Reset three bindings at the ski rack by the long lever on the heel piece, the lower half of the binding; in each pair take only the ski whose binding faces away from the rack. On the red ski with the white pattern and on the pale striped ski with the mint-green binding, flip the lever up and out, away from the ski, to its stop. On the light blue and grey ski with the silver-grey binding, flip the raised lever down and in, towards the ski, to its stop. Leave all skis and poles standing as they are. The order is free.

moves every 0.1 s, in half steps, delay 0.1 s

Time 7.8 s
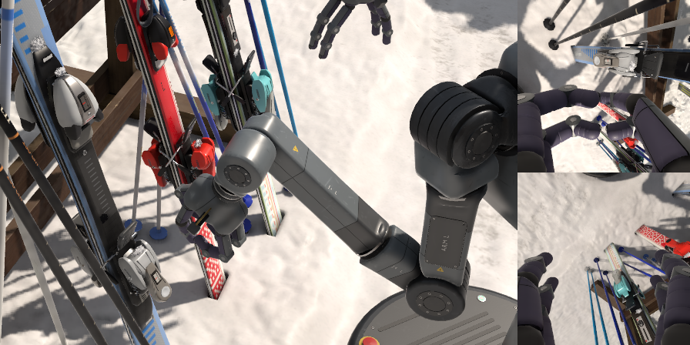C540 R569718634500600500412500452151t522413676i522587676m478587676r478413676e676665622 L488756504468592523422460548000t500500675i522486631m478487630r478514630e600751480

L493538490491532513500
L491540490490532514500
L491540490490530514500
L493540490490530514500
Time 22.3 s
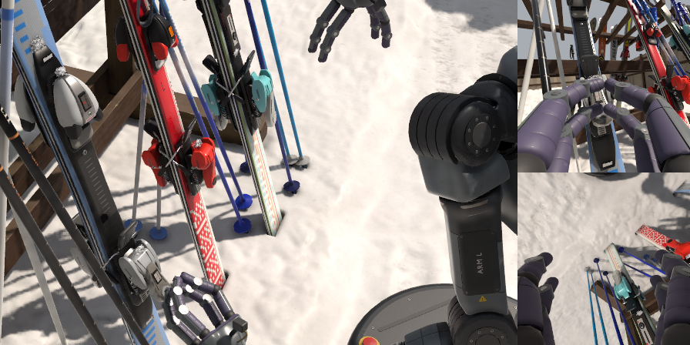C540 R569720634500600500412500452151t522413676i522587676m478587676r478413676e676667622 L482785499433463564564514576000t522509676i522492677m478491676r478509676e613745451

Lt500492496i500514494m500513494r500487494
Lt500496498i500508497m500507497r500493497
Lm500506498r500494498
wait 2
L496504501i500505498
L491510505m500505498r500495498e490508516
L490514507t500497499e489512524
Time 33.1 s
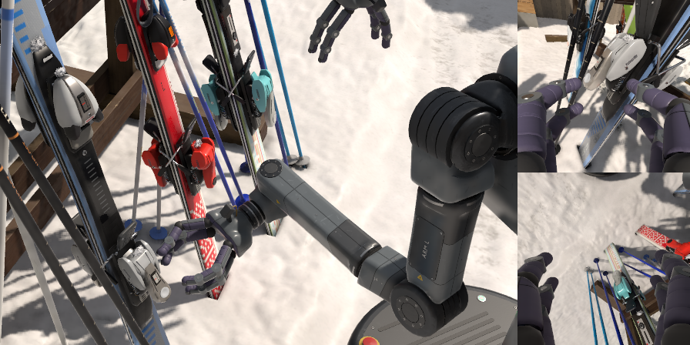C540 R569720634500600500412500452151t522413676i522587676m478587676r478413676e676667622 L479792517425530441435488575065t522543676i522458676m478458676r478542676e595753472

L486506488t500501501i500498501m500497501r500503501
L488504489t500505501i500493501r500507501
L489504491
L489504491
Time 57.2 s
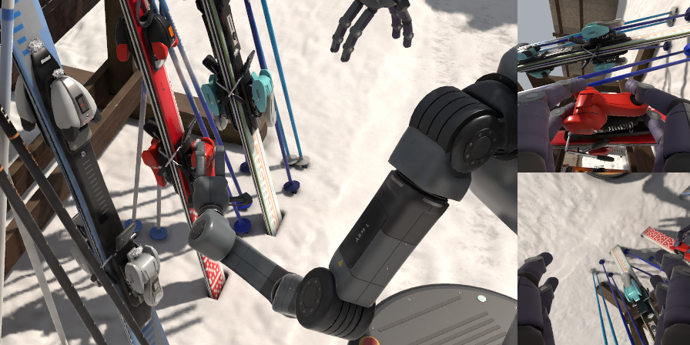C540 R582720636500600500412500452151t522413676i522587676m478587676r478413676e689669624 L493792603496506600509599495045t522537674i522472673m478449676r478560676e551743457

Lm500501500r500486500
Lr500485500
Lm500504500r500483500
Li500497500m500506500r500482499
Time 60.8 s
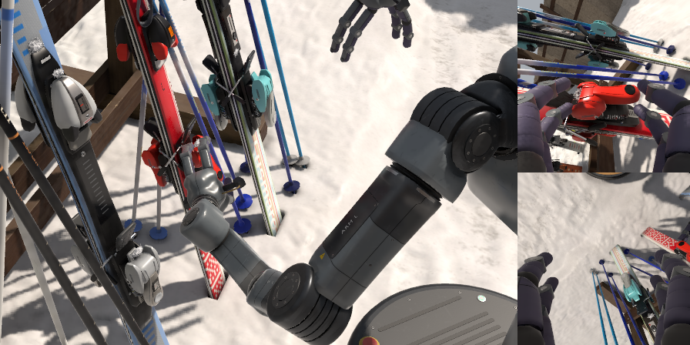C540 R582720636500600500412500452151t522413676i522587676m478587676r478413676e689669624 L492786594499519598546587483100t522560676i522440676m478441676r478560676e538730445

L570474449501500504500
L583476471503500511500
L582484494506502521500
L567494521509504529500
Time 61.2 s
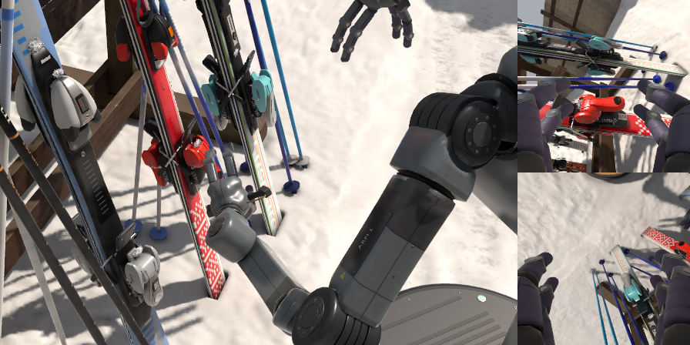C540 R582720636500600500412500452151t522413676i522587676m478587676r478413676e689669624 L507781585499518598541590484100t522560676i522440676m478440676r478560676e547727431

L553502542510504533500
L548506561508502533500
L550510575507502531500e555556563
L551508585506502525500e545552572
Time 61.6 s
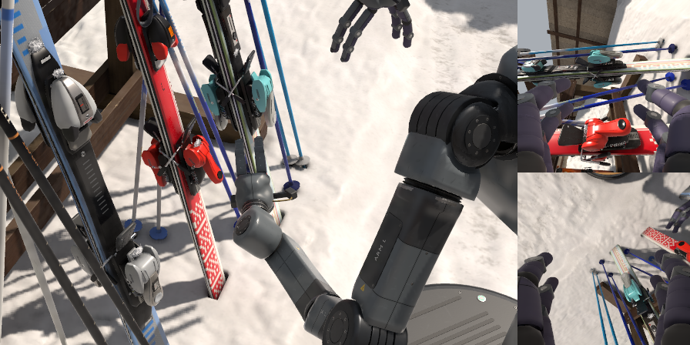C540 R582720636500600500412500452151t522413676i522587676m478587676r478413676e689669624 L519782595497511599517598490100t522560676i522440676m478440676r478560676e560737436

L546508590504502520500r500499500
L545508593502502514500
L543510593502500512500
L543508593502500512500
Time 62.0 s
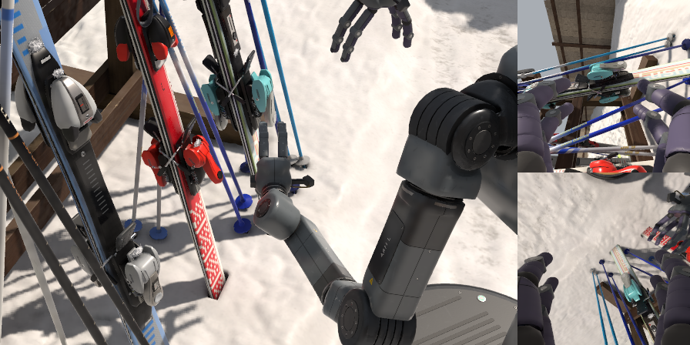C540 R582720636500600500412500452151t522413676i522587676m478587676r478413676e689669624 L529783615497507600503600493100t522560676i522440676m478440676r478560676e568747452

L543508593501500510500t500499500i500501500m500501500r500499500
L543508593501500510500
L543508592502500512500
L539508593502500512500
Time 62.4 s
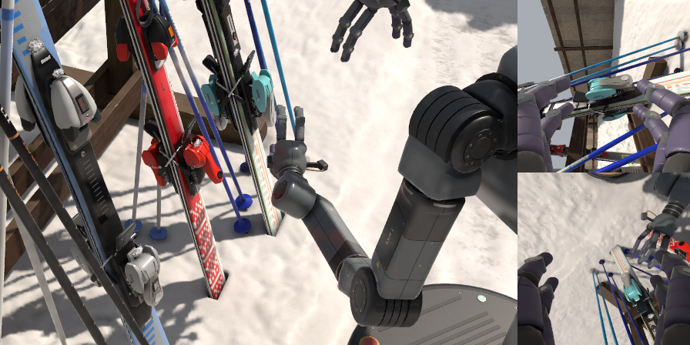C540 R582720636500600500412500452151t522413676i522587676m478587676r478413676e689669624 L539785636496504600494600495099t522559676i522440676m478441676r478559676e576752471

L530512591501500510500
L496518575500500506500
L458526553499500504500
L444524530
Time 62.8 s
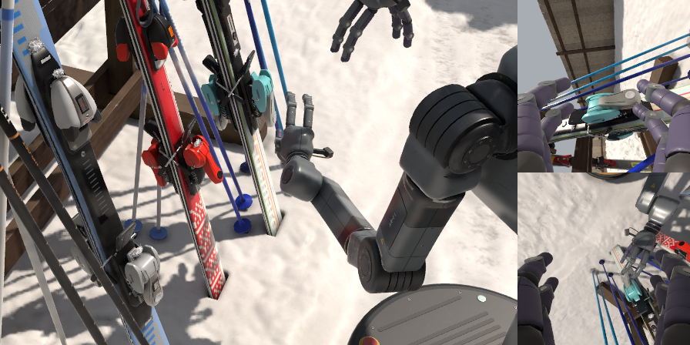C540 R582720636500600500412500452151t522413676i522587676m478587676r478413676e689669624 L541789654496502600487599497099t522559676i522441676m478441676r478559676e580753492

L452518515
L475510506
L492502500
hold
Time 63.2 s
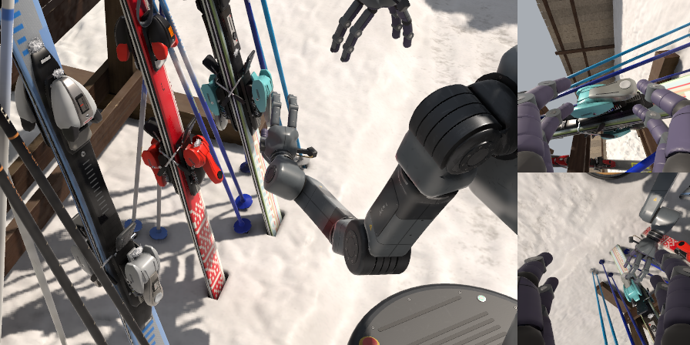C540 R582720636500600500412500452151t522413676i522587676m478587676r478413676e689669624 L534792657496503600486599497099t522559676i522441676m478441676r478559676e574750500

hold
L500498515
L499498532502500499500
L499498538
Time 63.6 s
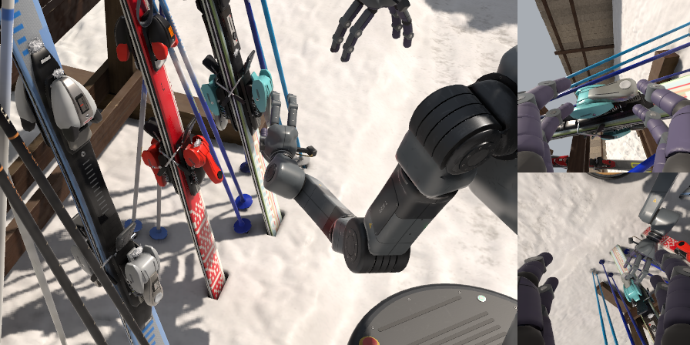C540 R582720636500600500412500452151t522413676i522587676m478587676r478413676e689669624 L533792660496502600486599497099t522559676i522441676m478441676r478559676e574750501

L498502536
L498500534
L500500534
L500500534
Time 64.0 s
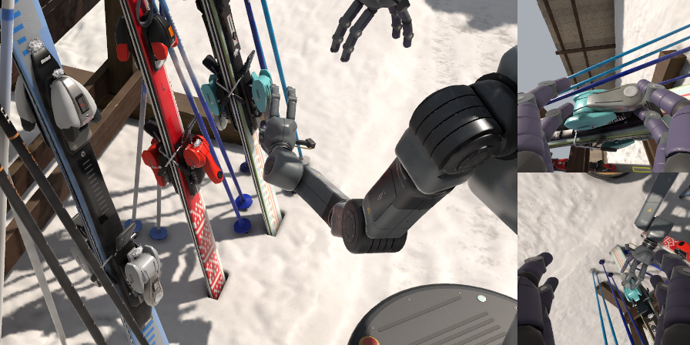C540 R582720636500600500412500452151t522413676i522587676m478587676r478413676e689669624 L533792667496502600487599498099t522559676i522441676m478441676r478559676e574747511

L498500528
L499500517
hold
hold
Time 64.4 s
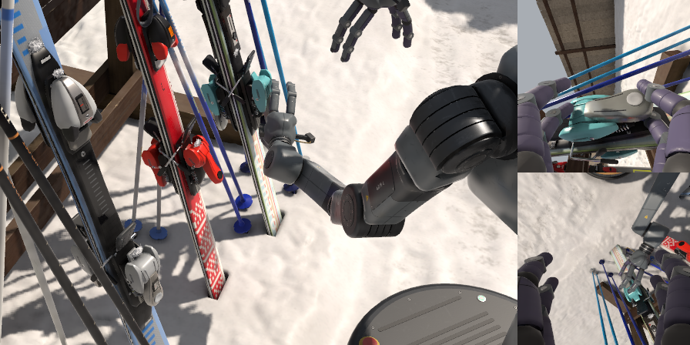C540 R582720636500600500412500452151t522413676i522587676m478587676r478413676e689669624 L533792673496502600487599498099t522559676i522441676m478441676r478559676e573744518

hold
hold
L500498500497498490500
L500494500494498481500
L498494501492498480500
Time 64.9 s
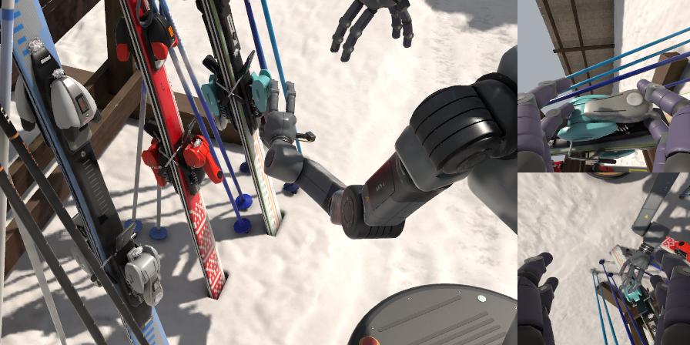C540 R582720636500600500412500452151t522413676i522587676m478587676r478413676e689669624 L533792672496504600492600496099t522559676i522441676m478441676r478559676e573744517

L498494501494498479500t500496500i500504500m500504500
L500494500494500481500i500506500m500506500r500493500
L500492500495498483500t500487499i500520499m500521499r500477499
L500494500494498479500t500477498i500534496m500537496r500460496
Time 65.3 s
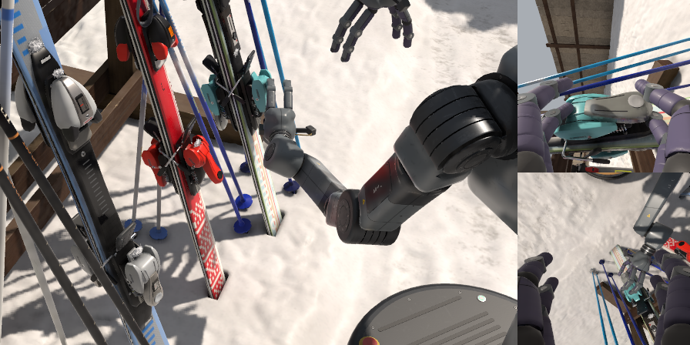C540 R582720636500600500412500452151t522413676i522587676m478587676r478413676e689669624 L533791672496508600501600492091t522556676i522445676m478441675r478563676e571745514

L502492499492496473500t500475496i500536493m500544493r500452493
L500490500491494469500t500510501i500485501m500504501r500493501
L501490502489494466500m500504501r500493501
R501498498 L501488502488494460500m500505501r500491501
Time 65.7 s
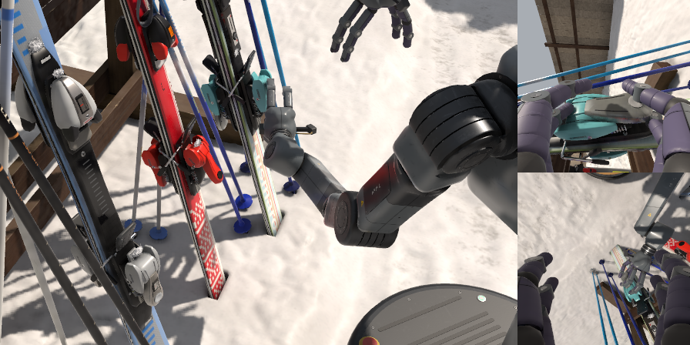C540 R582720637500600500412500452151t522413676i522587676m478587676r478413676e689669624 L533790672497509600503600491059t522543675i522464675m478441675r478562675e570745513

L501488502487492456500i500489500m500506501r500487500
L501486504485492452500r500484500
L501488504485492450500m500507502r500482500
L501488504485492452500m500508502r500481500
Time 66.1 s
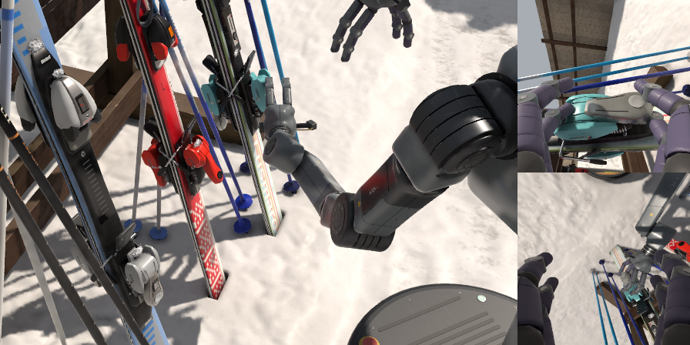C540 R582720636500600500412500452151t522413676i522587676m478587676r478413676e689669624 L534789672498512599512599488090t522555676i522445676m478441675r478563676e568746511

R500500500 L501490502487494458500m500510502r500482500
L499496502492496473500m500510501
L498502501m500508500r500497500
Lr500507501
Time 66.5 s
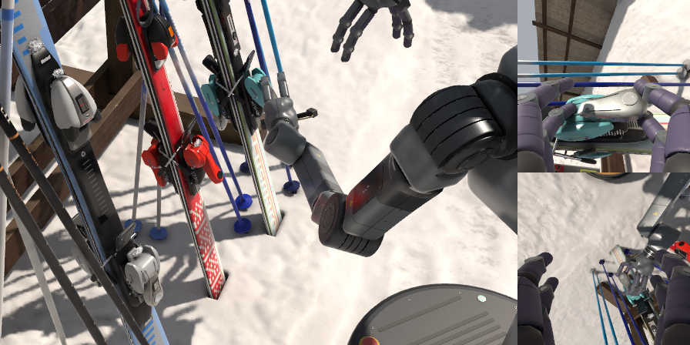C540 R582720636500600500412500452151t522413676i522587676m478587676r478413676e689669624 L534787672498518598531594484091t522555676i522445676m478445677r478545676e563745509

Lr500510500
Lt500501500i500498500m500504500r500512500
L498504499499500498500r500506500
L498502501501500502500t500504500i500496500m500501500r500505500
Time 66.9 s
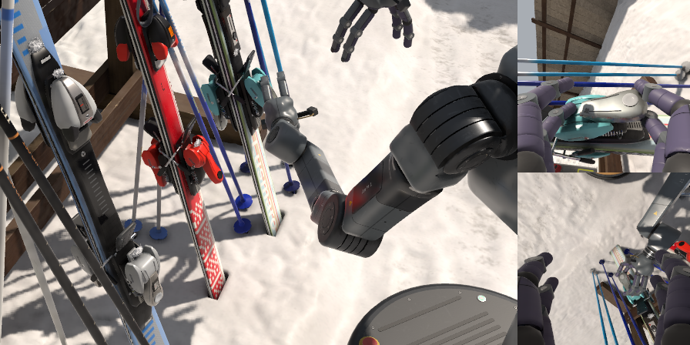C540 R582720636500600500412500452151t522413676i522587676m478587676r478413676e689669624 L534787672498518598533593483092t522556676i522445676m478445677r478556676e562745508

L498502501t500504500i500495500m500498500r500503500
L499502498i500496500m500497499r500503500
Lt500502500m500496499
Lm500496499
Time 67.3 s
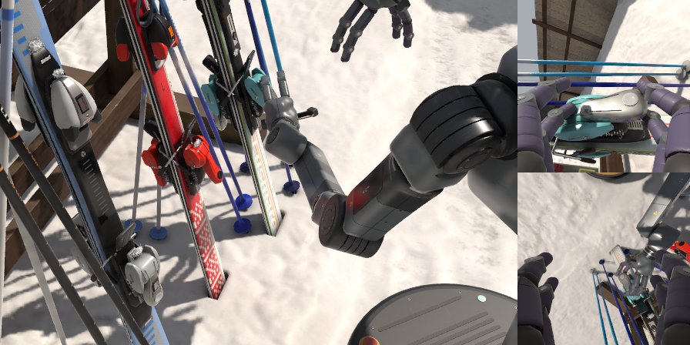C540 R582720636500600500412500452151t522413676i522587676m478587676r478413676e689669624 L534787672497518598532593484100t522560676i522440676m478443676r478560676e563745508

Lm500497500
L499498498m500498500
L502496480
L504492459t500501500i500499500m500499500r500501500
L507486441
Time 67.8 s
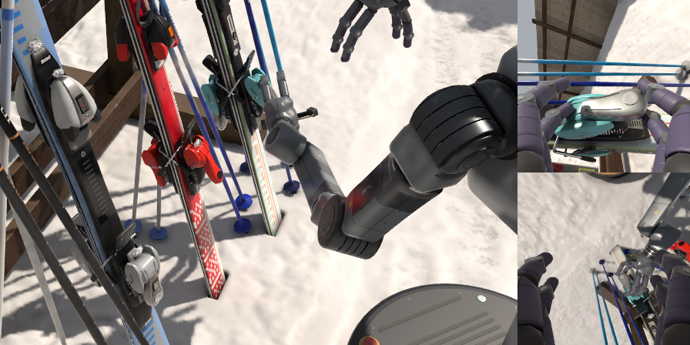C540 R582720636500600500412500452151t522413676i522587676m478587676r478413676e689669624 L534787671497518598532593483101t522560676i522440676m478440676r478560676e562746506

L518480434t500504500i500496500m500496500r500504500
L545474434t500505500i500495500m500495500r500505500
L569466439502500499500t500503500i500496500r500504500
L579464443t500506500i500493500m500493500r500507500
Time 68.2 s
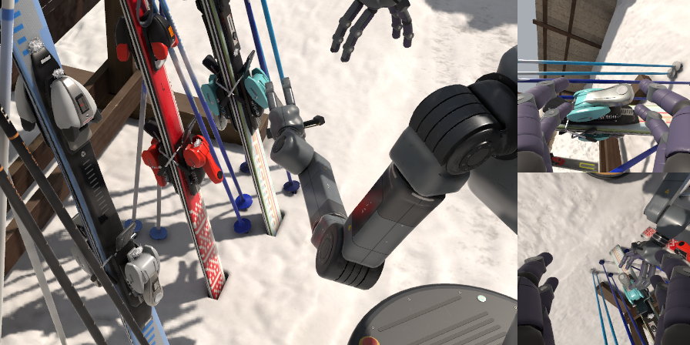C540 R582720636500600500412500452151t522413676i522587676m478587676r478413676e689669624 L539783657497519598532593483108t522564676i522437676m478437676r478563676e562749489

L576464448t500502500i500497500m500497500r500503500
L561472459t500506500i500494500m500494500r500506500
L542480473
L521490487m500496500
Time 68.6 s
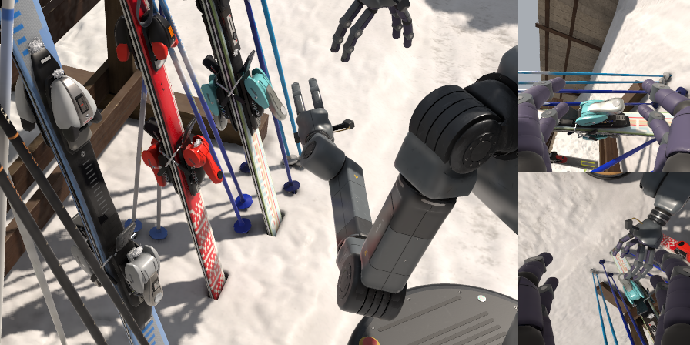C540 R582720636500600500412500452151t522413676i522587676m478587676r478413676e689669624 L554775645497518598533593484117t522568676i522431676m478432676r478568676e570752475

L507496496
hold
hold
hold
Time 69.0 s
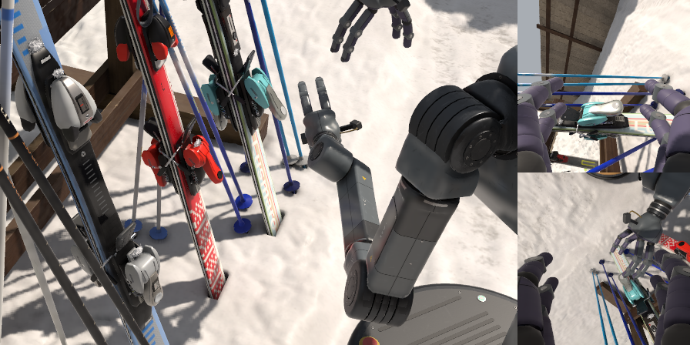C540 R582720636500600500412500452151t522413676i522587676m478587676r478413676e689669624 L557774643497518598533593484124t522572676i522428676m478428676r478571676e572752473

hold
hold
hold
hold
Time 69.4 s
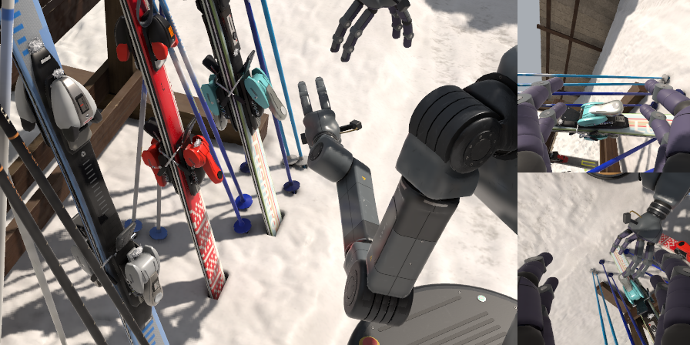C540 R582720636500600500412500452151t522413676i522587676m478587676r478413676e689669624 L557774643497518598533593484124t522572676i522428676m478428676r478571676e572752473

hold
hold
hold
hold
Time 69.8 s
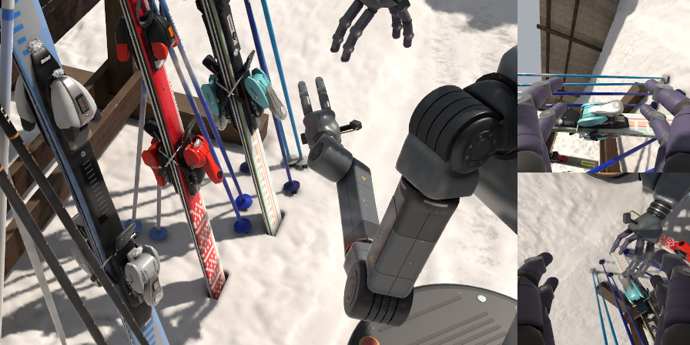C540 R582720636500600500412500452151t522413676i522587676m478587676r478413676e689669624 L557774644497518598533593484124t522572676i522428676m478428676r478571676e572752473

done
